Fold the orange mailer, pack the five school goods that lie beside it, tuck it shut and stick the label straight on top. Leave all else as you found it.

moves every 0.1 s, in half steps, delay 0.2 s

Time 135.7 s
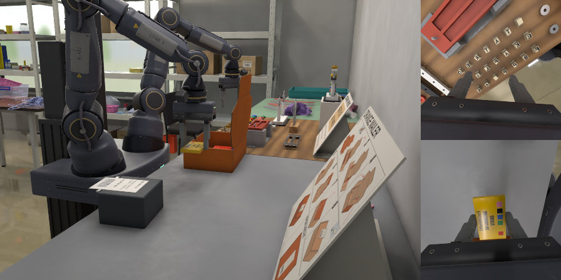C513 R489563497500600499403500525054e423464482 L523556651500600500411500454070e454467629

R527502607
R528502609
R528502609
R527502607502502499500
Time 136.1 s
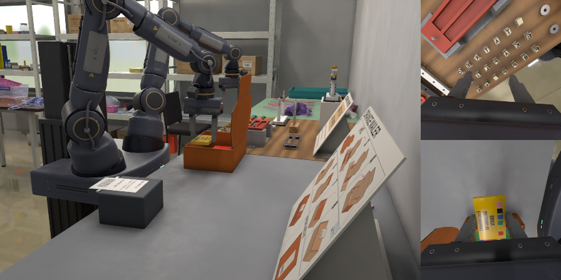C513 R495563520500600499403500525054e432465491 L523556651500600500411500454070e454467629

R527502607
R527502605
R529502607
R529502607
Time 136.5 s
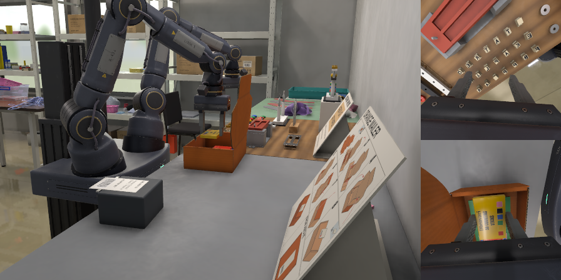C513 R502564543500600500404500526054e443467504 L523556651500600500411500454070e454467629

R527512601e544536565
R522528588
R515562556
R505588519
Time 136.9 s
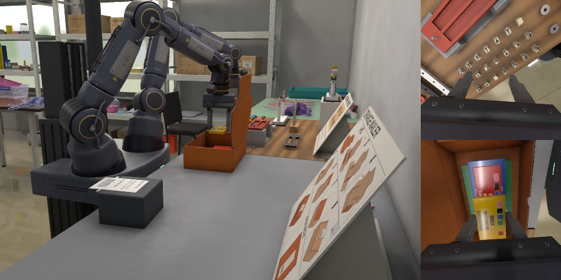C513 R508566565500600500403500526054e452474518 L523556651500600500411500454070e454467629

R500576500
R499544496
R497516497
hold
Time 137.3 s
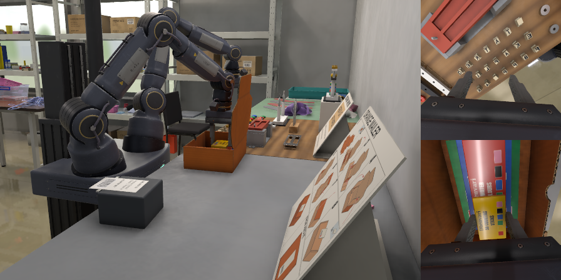C513 R510581570500600500403500526054e459481526 L523556651500600500411500454070e454467629

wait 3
R497498497
hold
R497498497
hold
